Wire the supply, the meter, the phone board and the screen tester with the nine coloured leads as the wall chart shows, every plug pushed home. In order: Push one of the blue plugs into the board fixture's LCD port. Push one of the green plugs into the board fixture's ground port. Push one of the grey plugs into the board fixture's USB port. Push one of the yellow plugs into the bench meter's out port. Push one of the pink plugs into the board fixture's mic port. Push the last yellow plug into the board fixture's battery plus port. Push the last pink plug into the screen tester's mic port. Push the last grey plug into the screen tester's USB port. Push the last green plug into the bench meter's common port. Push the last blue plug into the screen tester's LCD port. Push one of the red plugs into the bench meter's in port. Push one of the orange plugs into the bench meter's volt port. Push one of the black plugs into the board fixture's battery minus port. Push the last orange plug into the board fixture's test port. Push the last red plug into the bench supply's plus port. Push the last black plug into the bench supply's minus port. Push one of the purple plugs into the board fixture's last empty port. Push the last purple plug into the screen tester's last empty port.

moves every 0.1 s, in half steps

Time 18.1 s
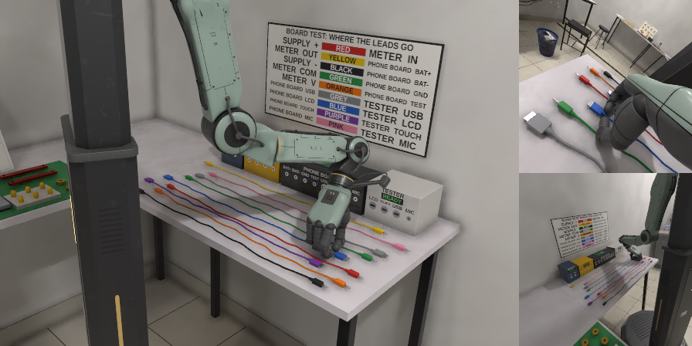C522 R548659523503600493441496419003t522538629i525568631m508552590r487548580e486580520

Rt500503500i501495500
Rt500503500i500495500
R497502499t500504500i500495499
Rt500505500i501495499
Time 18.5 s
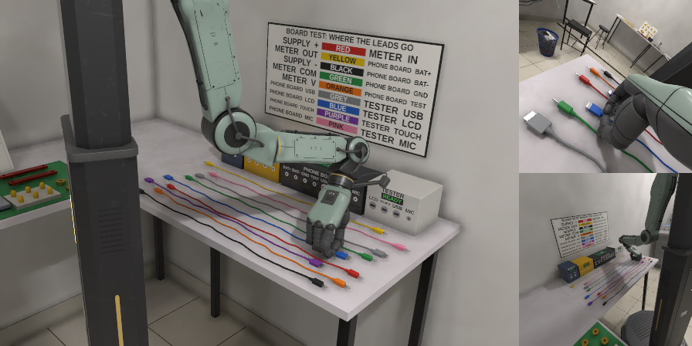C522 R548659523503600493441497419000t522542629i525562631m508552590r487548580e485580520

Rt500501500i500499500
Rt501503499i501497498m500500499r500500499
Rt501504498i501496497m500500497r500500497
Rm500499496r500500496
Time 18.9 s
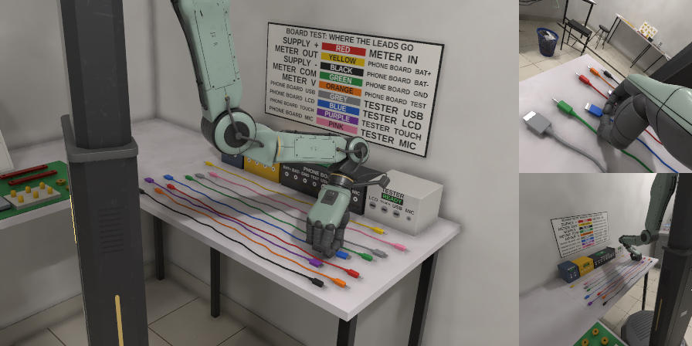C522 R548659523503600493441497419000t522543628i526562630m508552588r487548578e485580520

R502496499m500500496r500500496
R502490499t500504499i500496498m500500497
R502484499501494497500m500501497r500501498
R501478497501486493500r500501498
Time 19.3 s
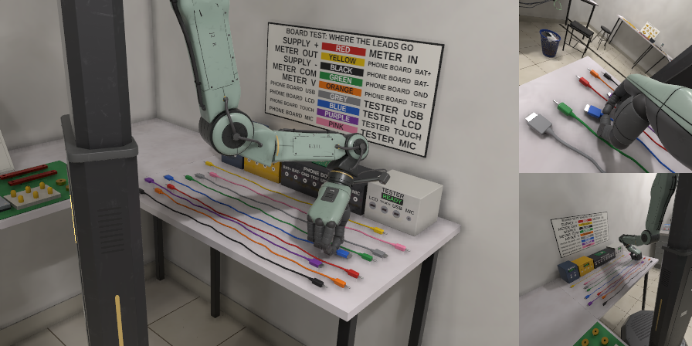C522 R548656523505600494444498417000t522543629i525561630m508553583r487549574e484580519

R502472499502478490500i501496498m500501497r500501498
R503470501505470487500m500500497r500501497
R502464505507464486500m500500497
R502458514506458484500
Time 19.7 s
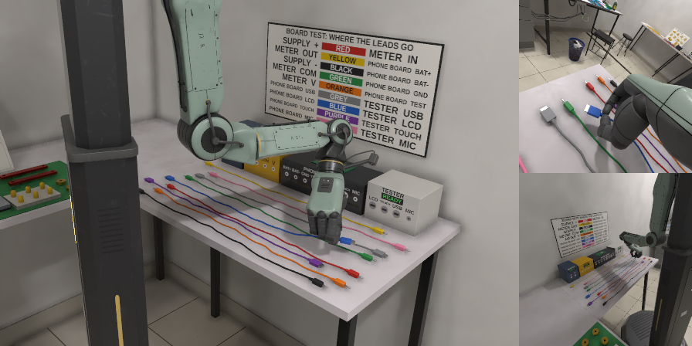C522 R549649524515599501466506406000t522543629i526561630m508553580r487550571e473581515

R500454535505454487500t501505498
R499452557502454490500m500500501r500500501
R497458582499452492500i501495498
R497470602495452494500t501506497i501495497
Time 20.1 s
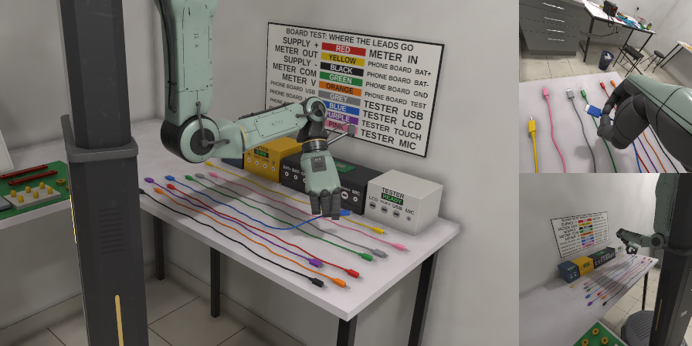C522 R549639539521598508502507400000t522543629i526561631m508553580r487550572e466581510

R494484610494454496500i501494496m500500499r500500499
R494494610494454496500t501507497i501494496
R496504598496456495500t501508497i501493496m500500498r500501498
R496514583498460496500t501508496m500501498r500501498
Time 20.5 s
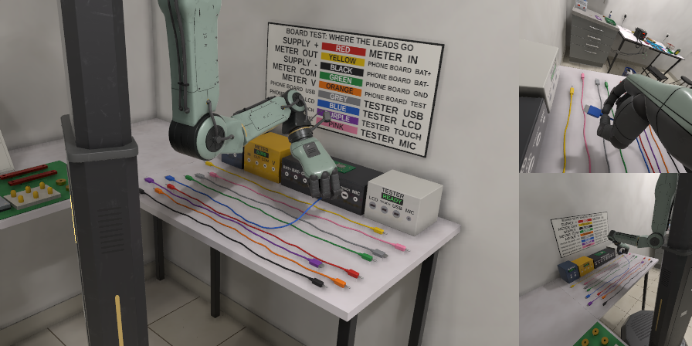C522 R548638561521597509535501406000t523544629i527561631m508553579r487551570e470581513

R496520570503466497500t500509496i500492495m500501498r500501498
R498526560503470497500m500501498r500501498
R499528547503474497500t501509496
R499528538503480497500m500500499
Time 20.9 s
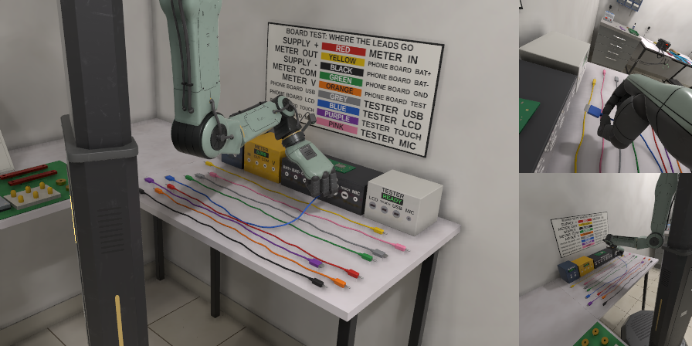C522 R547643573522597515555500416000t522544629i525561631m508554577r487552568e471581515

R500526529504484498500
R498520521502488499500m500500499
R499514513502492499500
R500510509502494499500t501507496i501493495r500500499
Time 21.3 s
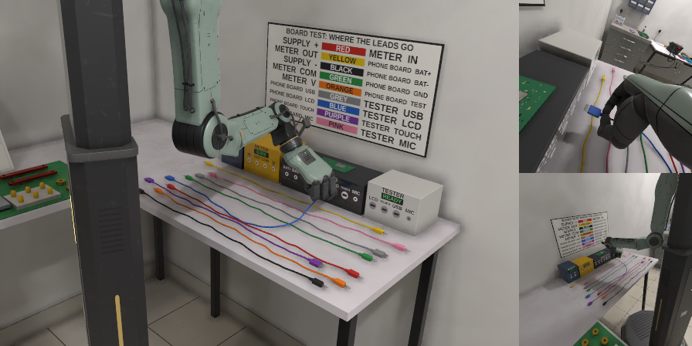C522 R547647578521596517561501421000t522544629i525561631m508554576r487552568e471581516

R500506504t501505497i501495497
R499504503t501504498m500500501r500499501
Rm500499502
Rr500499502
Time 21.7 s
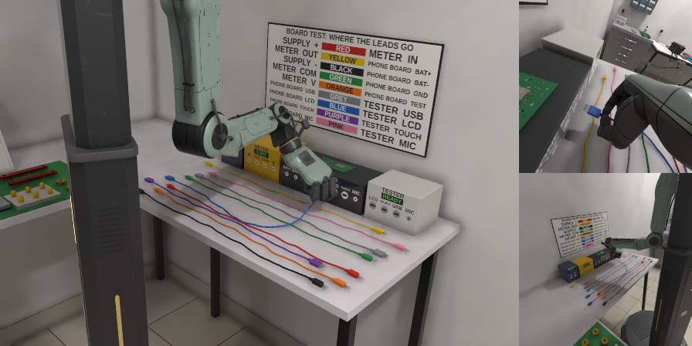C522 R547648578521596518562501422000t522543629i525561631m508553577r487551569e471581516

Rm500499502
hold
R503500501501498502500
R506500504498494510500
R510502508497490517500
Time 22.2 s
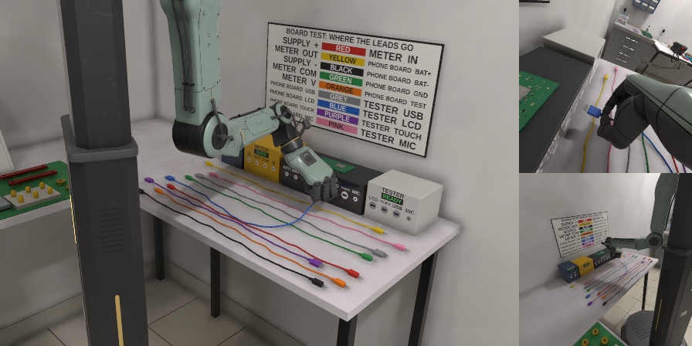C522 R548648579518597518564502423000t522543629i525561631m508553578r487551569e471581517

R513502510496490520500
R512502508497492519500
R509500509499494512500
R506498508
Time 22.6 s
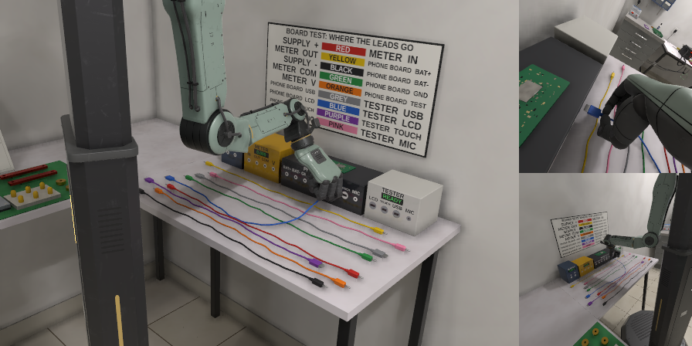C522 R550649581504599516568509427000t522543629i525561631m508553578r487551569e475581521

R504500505
R504500505
R507500506
R507500506
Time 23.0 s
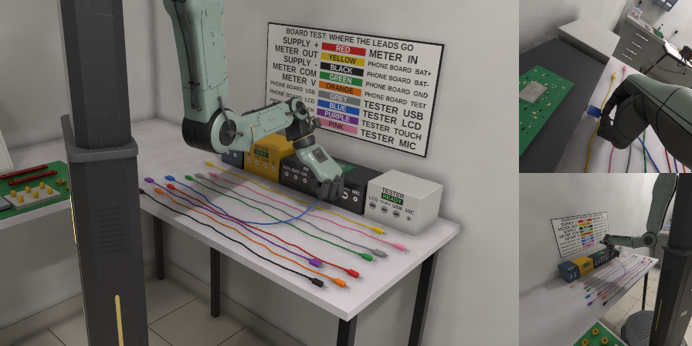C522 R551649582504599516568509427000t522543629i525561631m508553578r487551569e476581522

R505498506
R506498508t501506498
R508498512t501506497i501494496m500501499r500500499
R508496514t501507497m500501498r500501499
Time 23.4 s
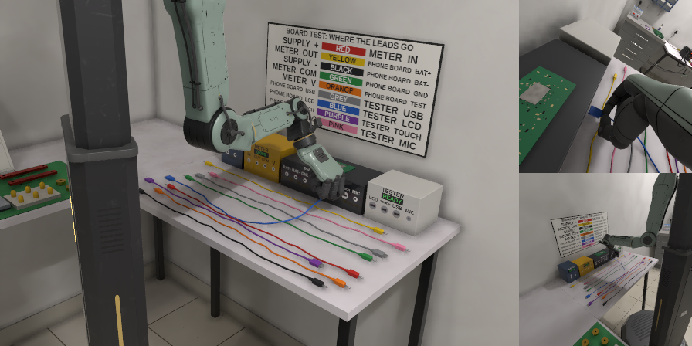C522 R551649583504599516568509427000t521544629i525561631m508553578r487551569e476581523

R510496513t502508496i502493495
R511498515i502492495r500501499
R512496517t503509496i502491495m500500499
R513496518
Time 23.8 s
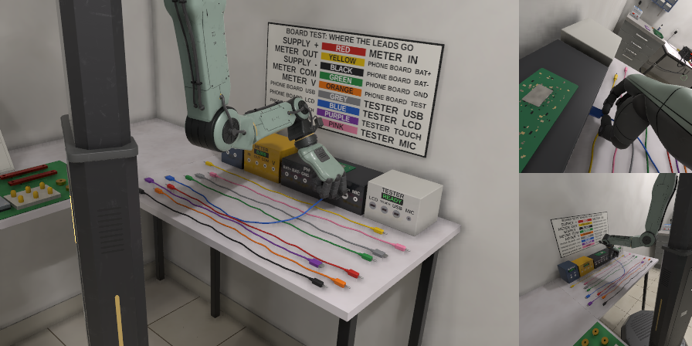C522 R552649583504599516568509427000t521544629i528562632m508554576r487552568e477580524

R510498517
hold
hold
R507496510502498499500t501509495i496492494
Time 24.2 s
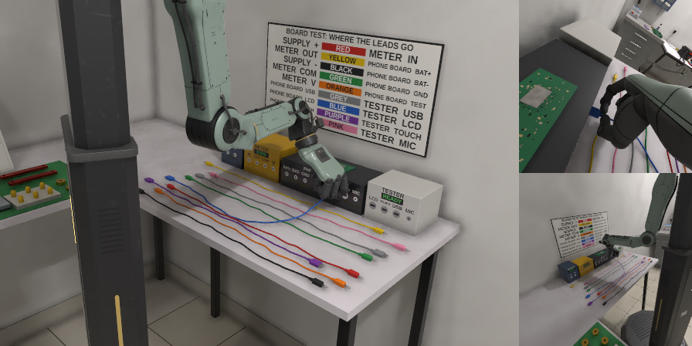C522 R552649583504599515567509426000t522543630i531562632m508554576r487552568e477580525

R502500499500500500500t500504498i495497496m500499503r500499502
R497502493t501494500i495510498m500499507r500499506
R492496488t501488500i497519500m500497510r500496509
R493472484500500500500t501487501i497520501m500499509r500497508
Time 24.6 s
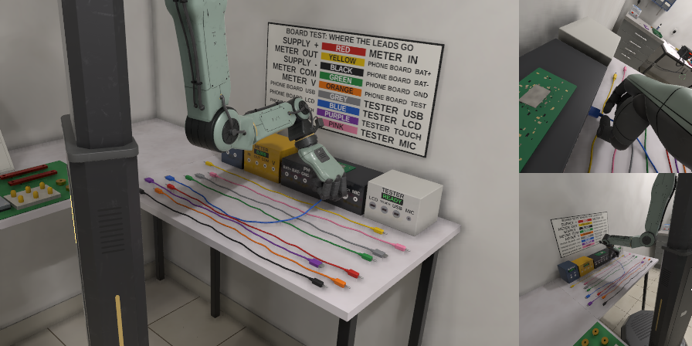C522 R551649582504599515567509426004t522539629i525571630m508552583r487550574e476581523

R494450476502506499500t500490502m500501507r500499506
R499446454502524499500t500496499
R505454432502542499500t500499499
R512474418502550499500
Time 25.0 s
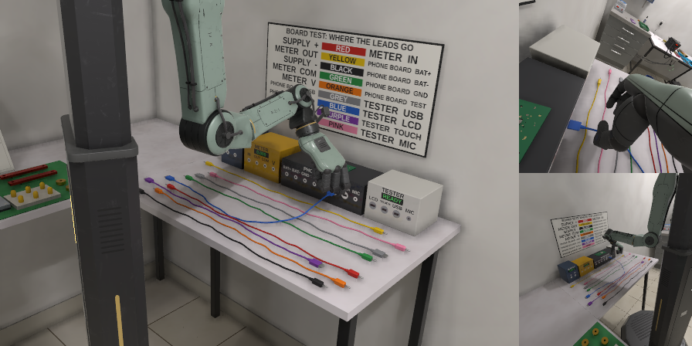C522 R551638572507598516553510416019t522530629i523583630m508553590r487549579e474581519

R516494414501552497500
R519500410503554497500
R519502406505554496500
R519506406504554494500
